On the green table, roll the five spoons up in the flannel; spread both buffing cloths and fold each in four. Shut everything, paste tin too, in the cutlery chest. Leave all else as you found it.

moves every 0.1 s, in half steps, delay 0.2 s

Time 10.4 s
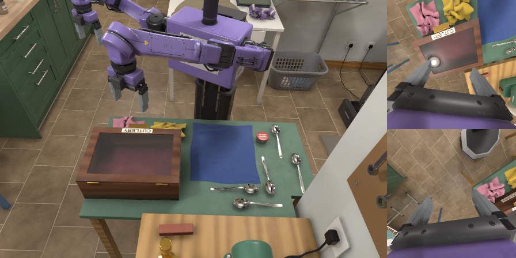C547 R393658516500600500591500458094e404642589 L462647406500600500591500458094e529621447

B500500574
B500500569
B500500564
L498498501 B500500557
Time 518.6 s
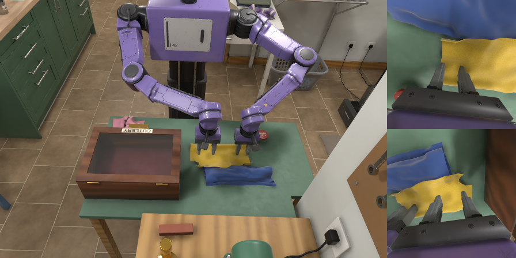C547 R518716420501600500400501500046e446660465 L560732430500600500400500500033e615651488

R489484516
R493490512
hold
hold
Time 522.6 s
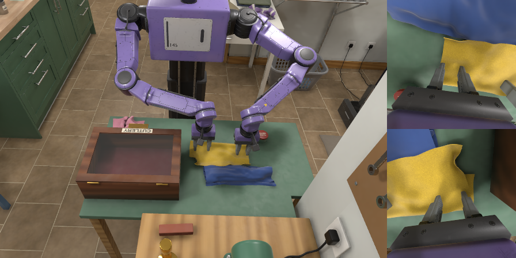C547 R516731436500600499400500499046e438670469 L559732430500600500400500500032e615651488

hold
hold
hold
hold
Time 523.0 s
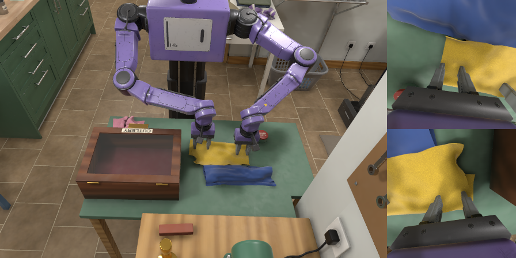C547 R515731437500600499400500499046e438670469 L559732430500600500400500500032e615651488

R500492500
R499482498501502502497
R500466496502502503500
R498456489502502506494e510478489
R493452478501500516500e525468487
R486452464501500523500e540460484
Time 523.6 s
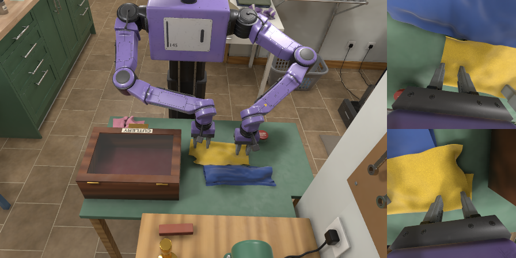C547 R515728437499600500400499500040e438668468 L559732430500600500400500500033e615651488

R483460451500500526500e548458486
R481472444501500523497e548464490
R482486442501500516500e540476496
R483496447e528486499
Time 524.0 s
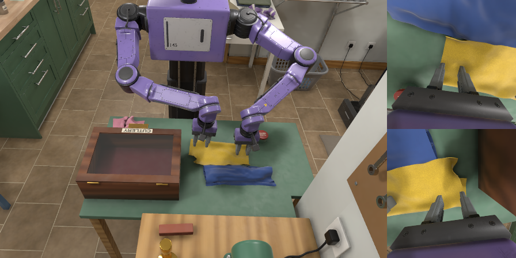C547 R513721431488599500401488500037e444662465 L559732430500600500400500500032e615651488

R486502456
R490506466498500501500
R494506480
hold
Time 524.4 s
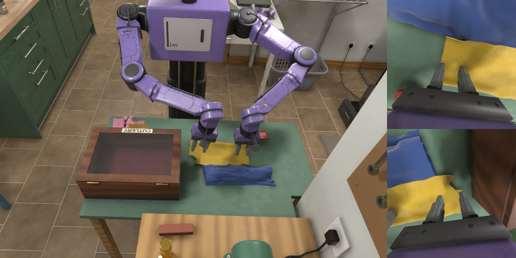C547 R511721423483598501402483500037e448660465 L559732430500600500400500500033e615651488

hold
R499500498
hold
hold
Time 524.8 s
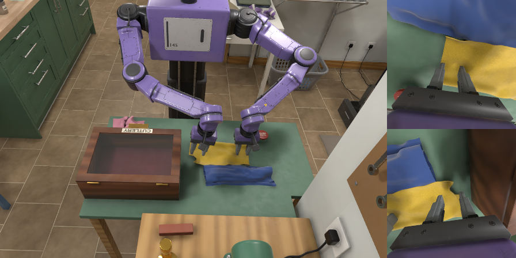C547 R510721421482598500402482500037e449660465 L559732430500600500400500500033e615651488

R500504496
R496508490500500500503
R495514484
R495520482500500500505
R496526483
R498528489
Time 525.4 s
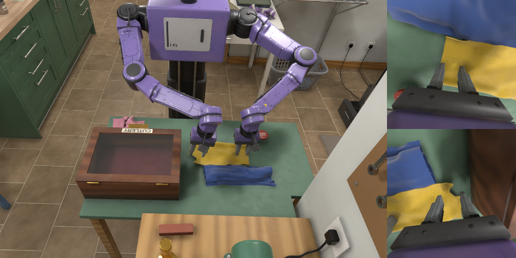C547 R510723420482598500402482500042e450660466 L559732430500600500400500500033e615651488

R498530494
R498528497
R499524498
R500518500
